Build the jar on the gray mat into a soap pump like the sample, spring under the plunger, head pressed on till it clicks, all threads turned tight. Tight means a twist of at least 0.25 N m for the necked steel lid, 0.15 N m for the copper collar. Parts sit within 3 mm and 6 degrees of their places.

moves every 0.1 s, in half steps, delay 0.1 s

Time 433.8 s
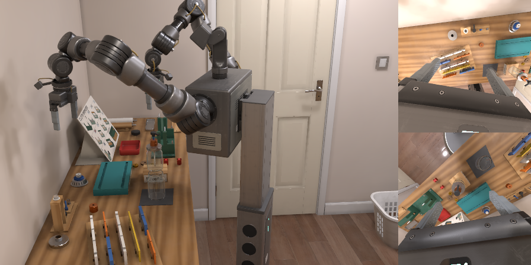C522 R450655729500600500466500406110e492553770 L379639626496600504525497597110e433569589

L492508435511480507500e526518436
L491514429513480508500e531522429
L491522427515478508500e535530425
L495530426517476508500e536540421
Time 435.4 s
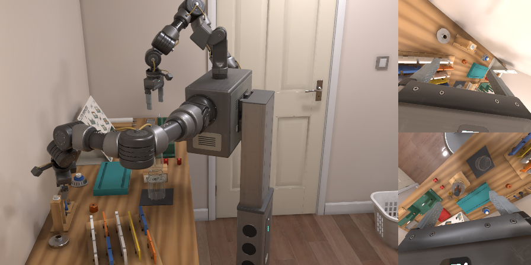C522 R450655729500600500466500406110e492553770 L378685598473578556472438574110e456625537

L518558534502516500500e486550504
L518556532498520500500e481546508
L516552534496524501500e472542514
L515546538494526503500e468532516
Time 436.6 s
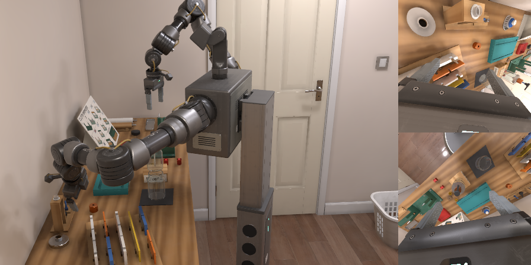C522 R450655729500600500466500406110e493554770 L386711622500585553521448583110e437644549

L500506516483532508500e458476534
L499502508483530508500e461470529
L496496502483528508500e465466527
L493494495481528508500e472462530
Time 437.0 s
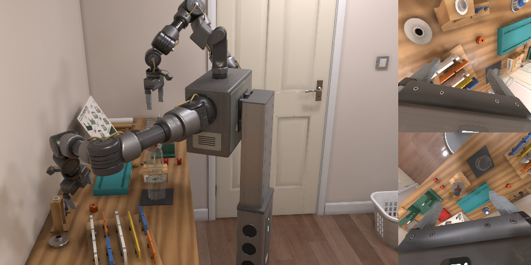C522 R450655729500600500466500406110e492553769 L386712625506590542543460581110e429639555

L493490489479526509500e474458530
L490490483479524509500e475460523
L489488477479522509500e482464518
L487482475481520508500e486460518
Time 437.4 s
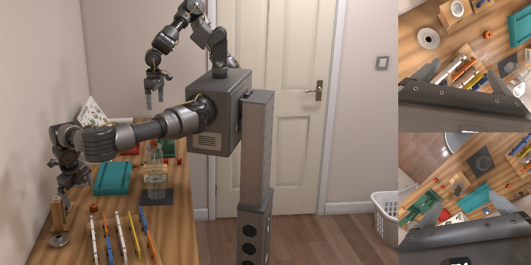C522 R450655729500600500466500406110e492553770 L384710622506596528559474576110e423631561

L488482471481518506500e490456515
L488480471483516506500e492460515
L490480469483514506500e494464515
L490480471484512504500e496466513
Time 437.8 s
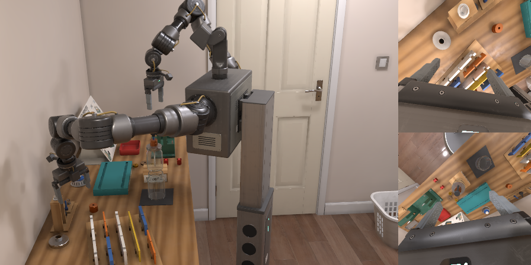C522 R450655729500600500466500406110e493554770 L382706616504599515570487570110e421623564

L492482471486510504500e497470510
L492484473486508504500e499472508
L493484477488506503500e499474508
L495486480490504503500e501480506
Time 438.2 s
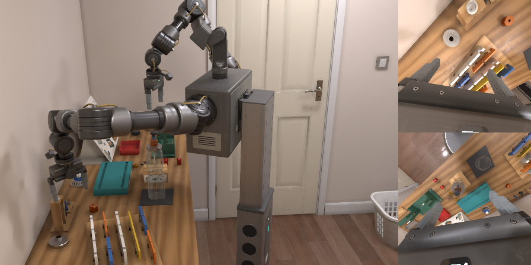C522 R450655729500600500466500406110e492553770 L380703610501600504575496566110e421616566

L496490484494504503500e501488504
L499494490496504501500e501488504
L499496494e499494504
L500498498498500500500
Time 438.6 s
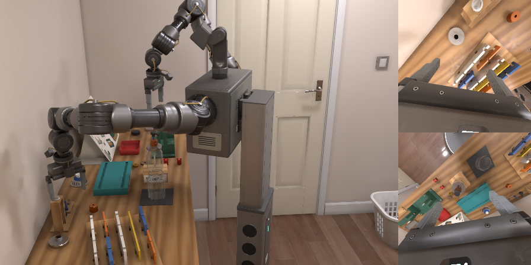C522 R450655729500600500466500406110e492553770 L379701607500600501577499564110e421613567

hold
hold
R500506518500510498500 L494516501500504500485
R499514538498522496500 L486536502500510500500
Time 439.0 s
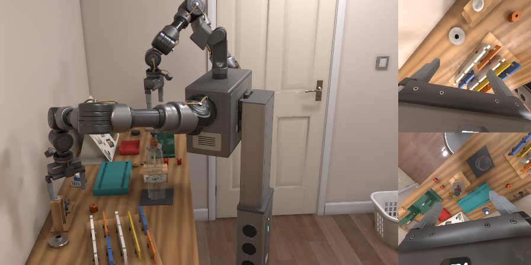C522 R450655729500600500465500406110e492553770 L379701607500600500577500564110e421612567

R496524565495538495500e492528564 L474564501500516500500
R497534587495552493500e489544590 L464586503500522500500
R500546595493562491500e489562606 L458596503500524500500e468558532
R506556592493568489500e494574614 L458598503500526502500e470572532
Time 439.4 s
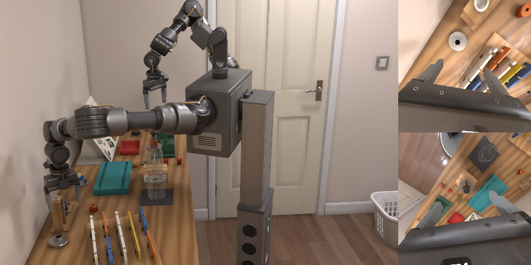C522 R450662746505600495434499425110e491562788 L372718607501600500585499552095e415621573

R516566581491570491500e499588617 L460598503500526502500e472574536
R524576565491570493500e508588608 L464594501500524502500
R533584550489568495500e517592599 L472574500500518502500
R539590537489566495500e520598590 L480550501500512502500
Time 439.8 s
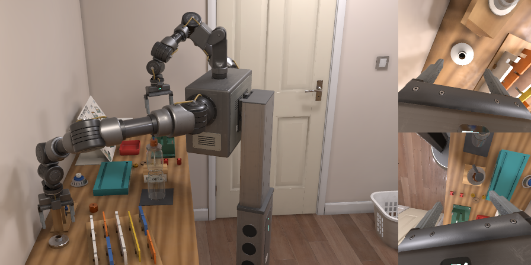C522 R453675759506599486408500460110e491576805 L365735608501600500592500538095e410632580

R543592525490564497500e522598580 L488524502500506502500
R544592515488560500500e527604573 L496508501
R545594506486560502500e532606564 L500500498
R546594500484560502500 L502498498500500500500
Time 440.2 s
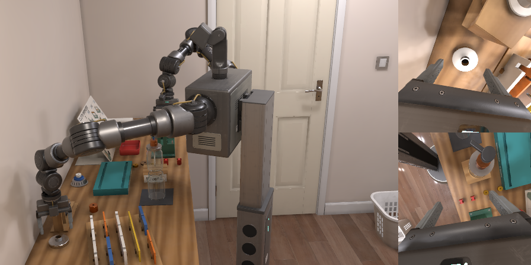C522 R462695764499597476400500505110e496597823 L363740608500600500594500535095e409636583

R545590486475556507500e567620564
R545586472465552512500e597640566 L500500500
R543574458456546520500
R540560449453540526500
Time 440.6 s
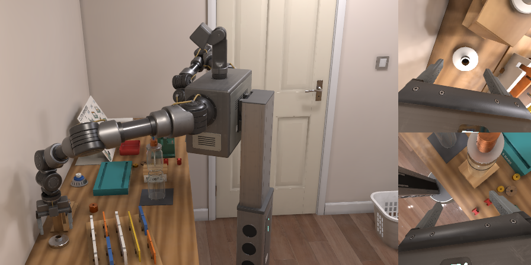C522 R471714760481590461410500544110e509622836 L363740607500600500594500535095e409636583

R533542443453532530500
R527530440454524532500
R520522439454520536500
R518518437455516540500
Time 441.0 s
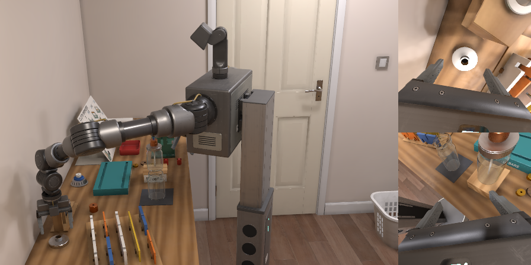C522 R478722748454567441422501562110e535647840 L363740608500600500594500535095e409636583

R518514439455514542500
R517508445461512541500
R514504454468510534500
R510500470481506523500
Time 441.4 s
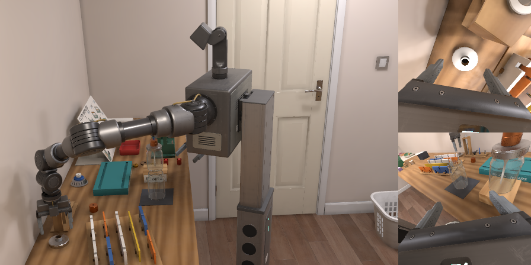C522 R482725735433530432429501570110e543671833 L363740608500600500594500535095e409636583

R502500486491502511500
R499498496
hold
hold
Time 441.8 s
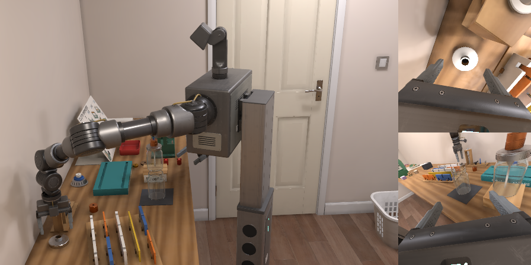C522 R483725733431524431429500571110e543674832 L363740607500600500594500535095e409636583

R500500500 L500508500
L500520500
L502534502
L502542502
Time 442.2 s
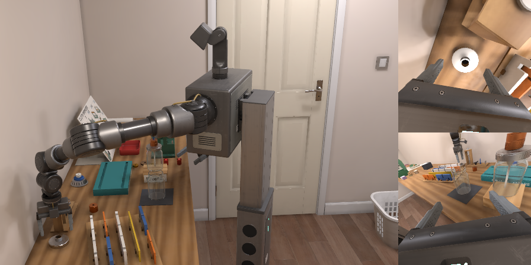C522 R483725733431524431429500571110e543674832 L363743608500600500594500535095e408637584

L500544502
L500542500
L500536500
L500526500
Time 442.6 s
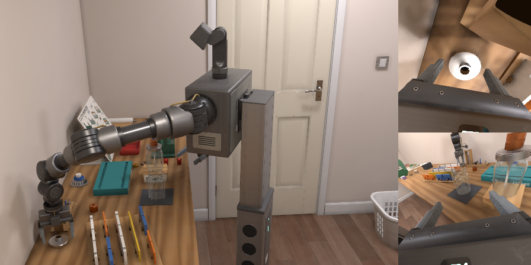C522 R483725733431524431429500571110e543674832 L363752608500600500594500535095e408643587

L500512500
hold
hold
L500500500500502500475
hold
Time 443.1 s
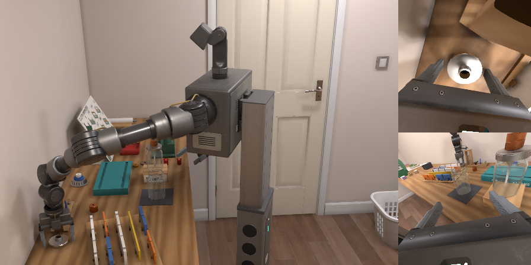C522 R483725733431524431429500571110e543674832 L363754608500600500594500534095e408646588

L500500500500500500500
hold
hold
hold
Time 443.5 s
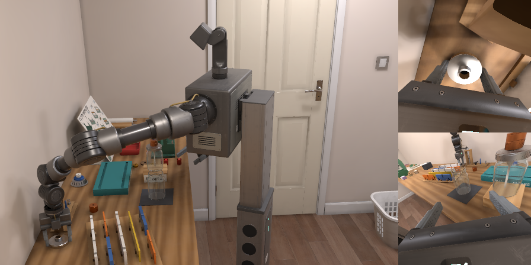C522 R483725733431524431429500571110e543674832 L363754608500600500594500534073e408646588

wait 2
R490504487 L502482500
R478510471 L504462499
R461520448 L515440504
R449526432 L530430510500502500500e512448464
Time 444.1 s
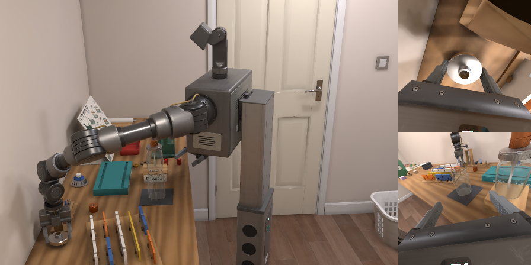C522 R480727729431524431429500571110e541677830 L364749608500600500594500534073e408643586

R440528421 L549424518500504500500e517442458
R440528421 L566422524500506498500
R440530421 L576422527500506498500
R444528426 L578424528500506498500
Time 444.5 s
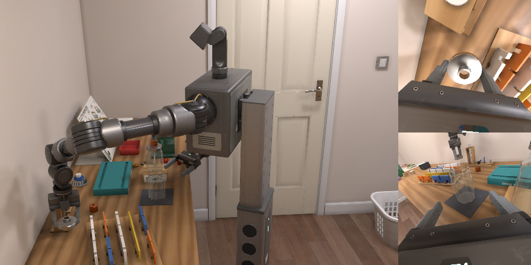C522 R467733713431524431429500571110e527691820 L375733612499600500595501531073e412632577

R456520441 L579428534500508498500
R471514461 L578434542500508498500
R486508482 L580444554500506498500e502468500
L581452564500506498500e491470521
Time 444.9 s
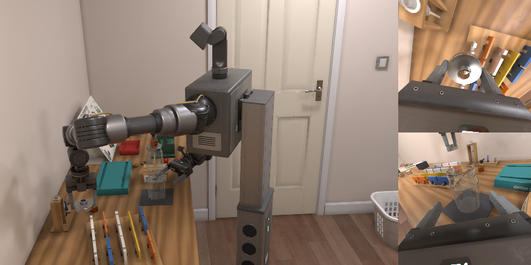C522 R459737702431524431429500571110e517701808 L393718621499600500597501526073e416623571

L580464574500508498500e479474539
L577474581500508498500e470480552
L571486586502506498500e464484569
L570496590502506498500e459488588
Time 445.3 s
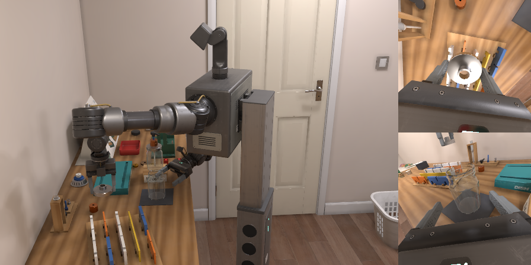C522 R459737702431524431429500571110e517701809 L407712634499600500598501522073e413620577

L568498592500506498500
L568500594500506498500
L568502594500506500500
L566500592502506500500
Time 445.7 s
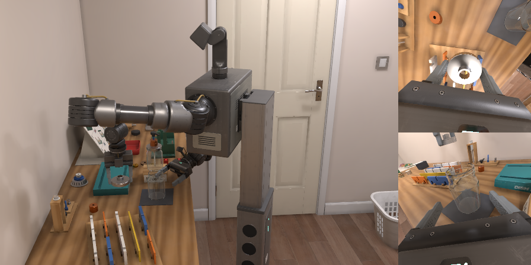C522 R459737702431524431429500571110e517701808 L423712655500600500599501517073e403618605

L566500590502506500500e487494633
L566500590500508498500
L566498590500508498500
L566498590500506500500
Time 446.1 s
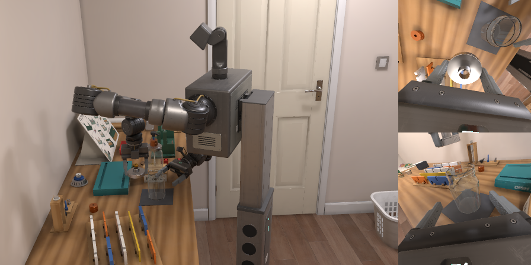C522 R459737702431524431429500571110e517701809 L435712672500600499599500513073e401617626

L566500590502506500500
L563500587502506500500
L551500568e527496589
L534500546500504500500
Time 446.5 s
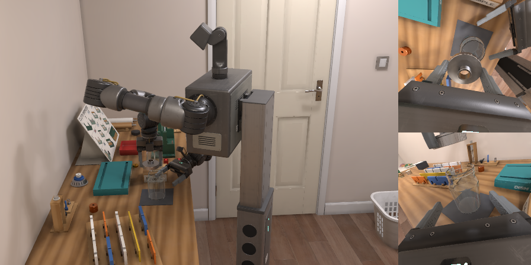C522 R459737702431524431429500571110e517701809 L448712690500600500600500509073e405617652

L517498522
hold
hold
hold
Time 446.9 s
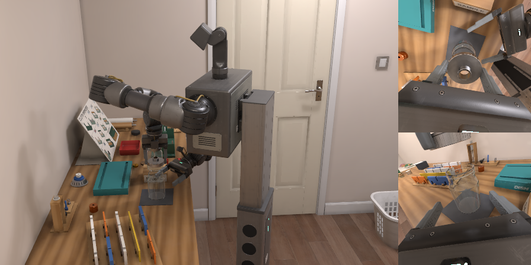C522 R459737702431524431429500571110e517701809 L451712694500600500600500507073e408616660

L500500500
hold
hold
hold
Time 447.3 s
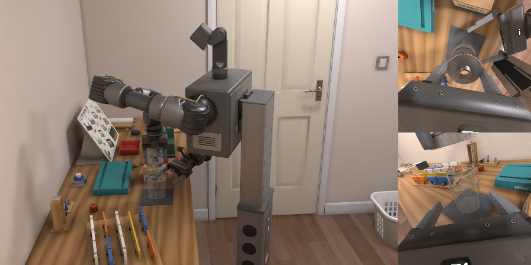C522 R459737702431524431429500571110e517701809 L451712694500600500600500507073e408617660

R484504488 L498512500
R471508477 L496526502
R459512465 L497538504
R456516459 L495542505
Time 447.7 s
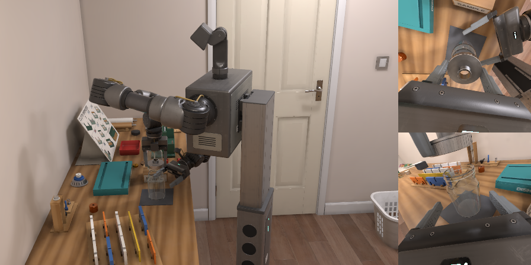C522 R455738699431524431429500571110e514702806 L451715695500600500600500507073e408619661

R461514461e459512461 L498538502500506500500
R468510468 L500528500500516500500
R481506480 L500516500500526500500
R495502493 L500510500500534500500
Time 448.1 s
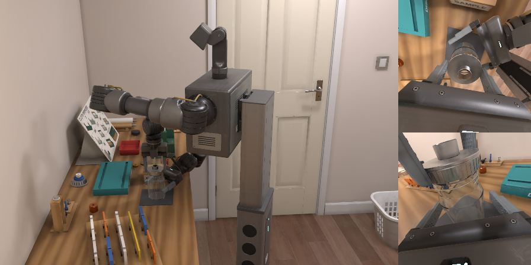C522 R447741692431524431429500571110e506705799 L450722695500600500600500500073e408626662

L500508500500538500500
L502506500500538500500
L500506500500538500500
L500506500500536500500
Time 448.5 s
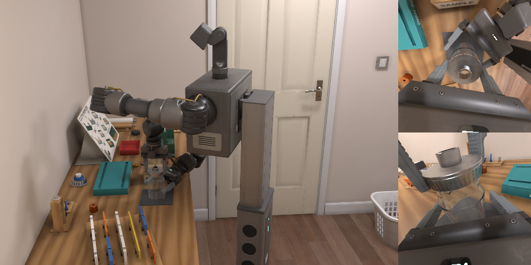C522 R447741692431524431429500571110e506705798 L450724695500600500596500473073e408628662

L500506500500532500500
L502504498500526500500
L502502500500516500500
hold
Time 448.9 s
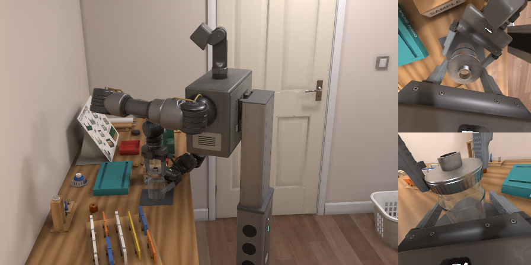C522 R447741692431524431429500571110e506705798 L450725695500600500588500453073e408629662

hold
R500500500500500500461
hold
hold
hold
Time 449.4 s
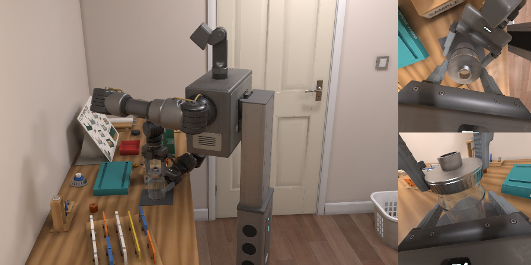C522 R447741692431524431429500571099e506705798 L450725695500600500588500452073e408629662

hold
hold
hold
hold
L500502500500522500500e500494502
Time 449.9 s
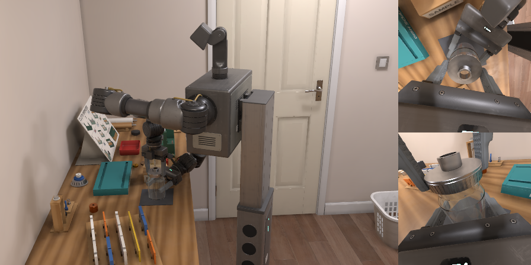C522 R447741692431524431429500571079e506705798 L450725695500600500588500452073e408629662

L500502500500548500500
L500504500500578500500
L498504500502600500500
L498504500502612500500e502494502
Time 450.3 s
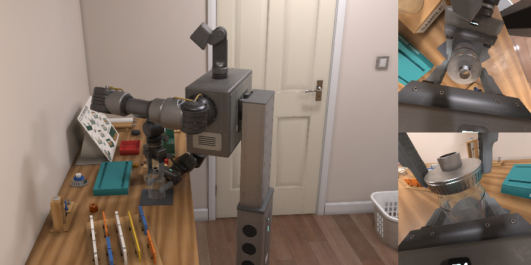C522 R447741692431524431429500571079e506705798 L450725695500600500554500416073e408628662

L498504500500614500500
L498504500500614502500
L498504500500614502500
L498504500502612500500
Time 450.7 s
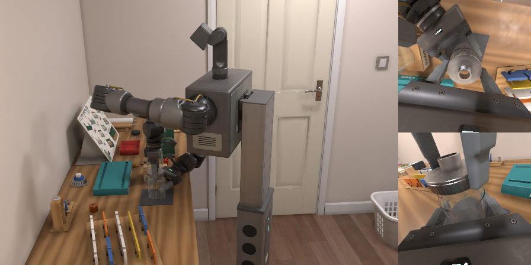C522 R447741692431524432429500571079e506705798 L450725695500600500485500401073e408627663

L498504500502614500500e502496502
L498504502500614500500
L498504502500614500500
L498504502502614500500
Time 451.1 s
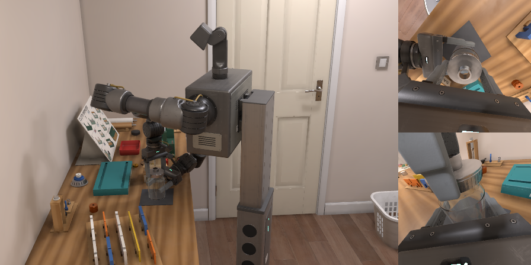C522 R447741692431524431429500571079e506705798 L450725695500600499418500443073e409625664

L498504502502614500500e502492504
L500502502502614500500
L500502502500612500500
L500502502500614500500
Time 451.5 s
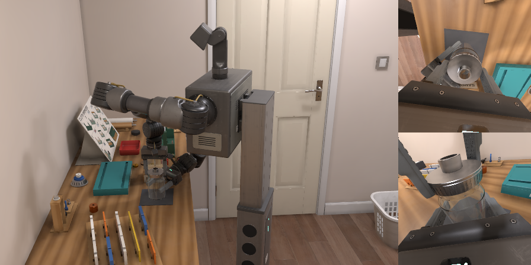C522 R447741692431524431429500571079e506705798 L450725695500600500402500520073e409624664

L500502502502614500500
L500502502502614500500e505494505
L500502502500614500500
L500502502500612500500
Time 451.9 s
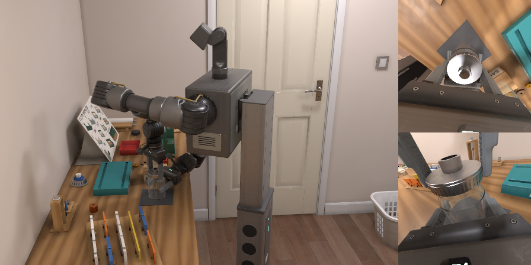C522 R447741692431524431429500571079e506705798 L450726695500600500447500585073e409623665

L500502500500614500500
L500502500502614500500e502496502
L500502500500610500500
L500502500500592500500
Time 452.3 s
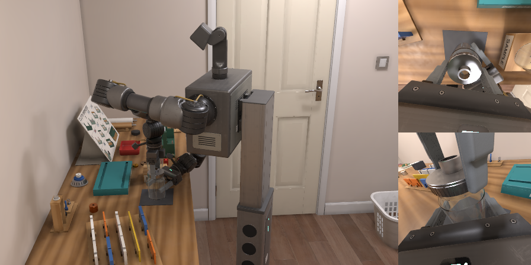C522 R447741692431524432429500571079e506705798 L450726695500600500525500597073e410622665

L500502500500568500500
L500502500500536500500
hold
L500502500500502500500
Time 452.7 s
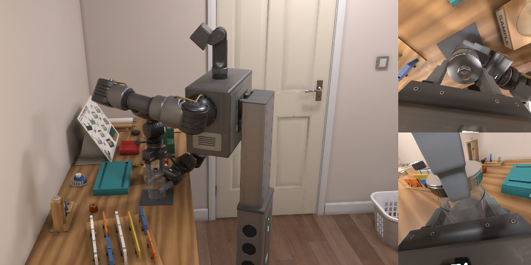C522 R447741692431524431429500571079e506705798 L450726695500600500562500579073e410621666

hold
hold
L500502500500498500513
hold
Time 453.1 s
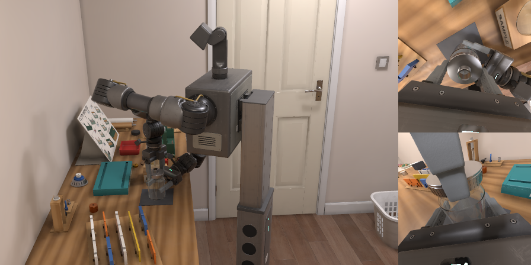C522 R447741692431524431429500571079e506705798 L450726695500600500562500578073e410621666

hold
L500500500500500500500
L500500500500488500500
L502500500500466500500e500494502
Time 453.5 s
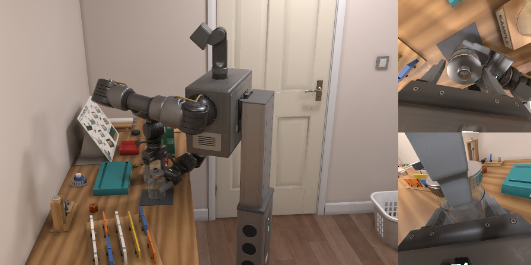C522 R447741692431524431429500571079e506705798 L450726695500600500561500579086e410622666

L500500498500440500500
L500500498500414500500
L500500500500400500500
L500500500500394500500
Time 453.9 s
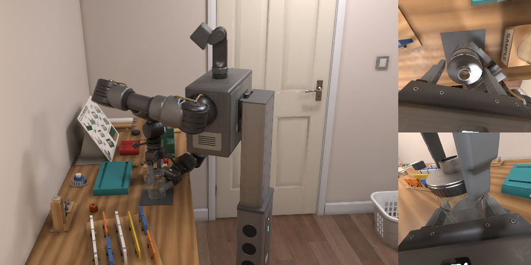C522 R447741692431524431429500571079e506705798 L450726695500600500517500599086e410622666

L500500500500394500500
L500500500500394500500e498502496
L500500500500394500500
L500500498500394500500
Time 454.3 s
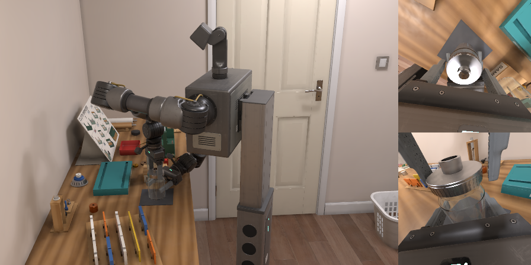C522 R447741692431524431429500571079e506705798 L450726695500600500445500583086e409624665

L502500498500392500500
L500500500500394500500e500502500
L500498500500406500500
L500498500500424502500
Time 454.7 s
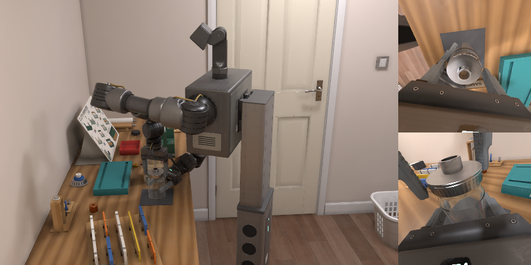C522 R447741692431524431429500571079e506705798 L450726695500600500403500522086e409625664

L502500500500450500484
L500500500500476500500
hold
hold
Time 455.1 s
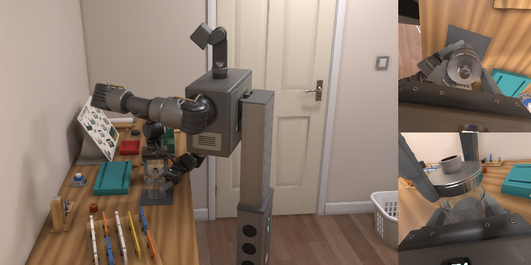C522 R447741692431524431429500571079e506705798 L450726695500600500400500492074e409625664

hold
hold
L500500500500512500500
L500500500500530500500
L500500500500550502500
